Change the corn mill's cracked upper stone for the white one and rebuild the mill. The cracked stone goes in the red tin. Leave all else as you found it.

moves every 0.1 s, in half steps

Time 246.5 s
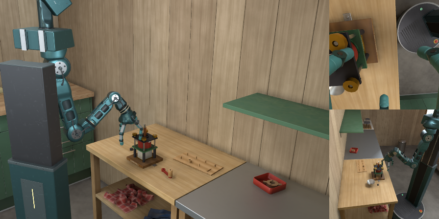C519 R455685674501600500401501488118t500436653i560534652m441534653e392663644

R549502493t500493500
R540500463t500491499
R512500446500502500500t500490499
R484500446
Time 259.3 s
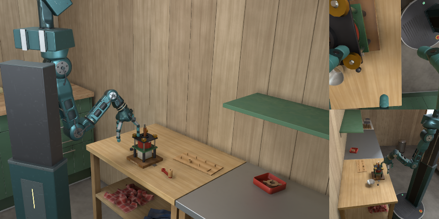C519 R450685685500600500401500486123t500429652i560534652m441534653e391663646

Rt500503501
R494500495
R481500485
R471500485t500503500
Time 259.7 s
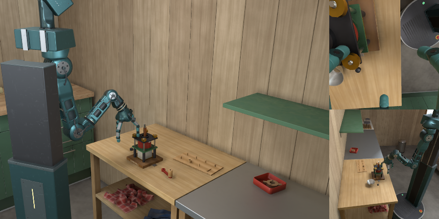C519 R449685685501600500401501487123t500429652i560534652m441534653e389664645

R463500492
R464500507t500507501
R466500524t500509501
R471500533t500508501
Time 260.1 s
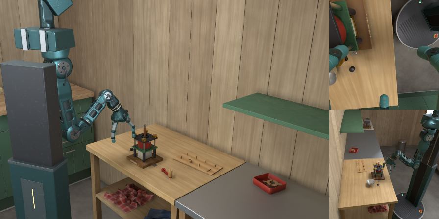C519 R443685683501600499401501489123t500428652i560534652m441534653e386664643

R473500540t500508501
R488500544
R508500539t500498500
R515500527t500496500
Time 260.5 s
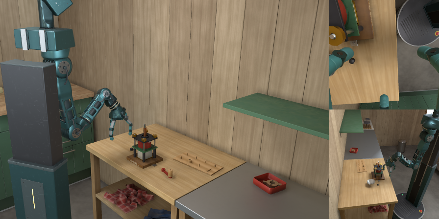C519 R440685691501600500401501487118t500435653i560534652m441534653e387664646

R510500510
hold
R500498500
hold
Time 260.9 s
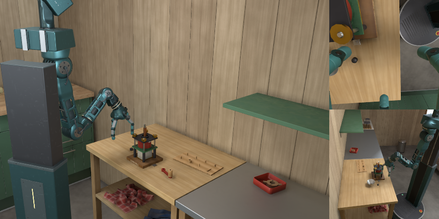C519 R441685693500600500401500486121t500432653i560534652m441534653e388663648

R500498500
R502494497
R504486498
R505480504500502500500
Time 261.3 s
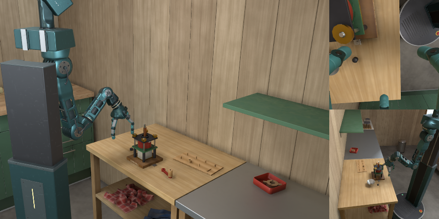C519 R442684693500600500401500486121t500432653i560534652m441534653e389663648

R512484517500510500500
R524492534500518500500
R533500546500526500500
R537504550500532500500
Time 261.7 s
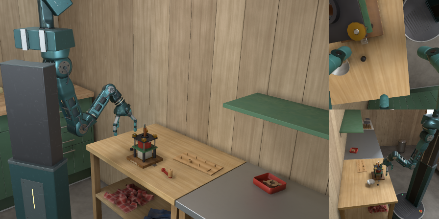C519 R446682699500600500400500498121t500432653i560534652m441534653e394661655

R536504548500532500500
R531502545500528500500
R524506537500522500500
R515514522
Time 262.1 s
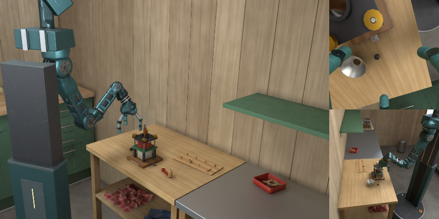C519 R453683708500600500402500519121t500432653i560534652m441534653e401657665

R520514516501504498500
R539508518
R553502511
R552500492t500497499
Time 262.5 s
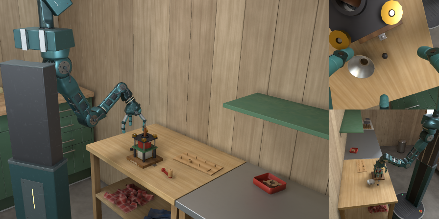C519 R458685711500600500402500521118t500436653i560534652m441534653e405654668

R538502468t500493499
R514502450t500492499
R484500449t500494499
R456498468
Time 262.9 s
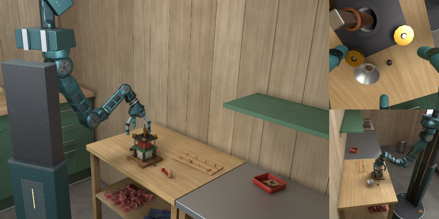C519 R464685705500600501402500520124t500426652i560534652m441534653e405656664

R450500499t500503500
R459502529t500506501
R482500549t500510502
R512498560t500512502
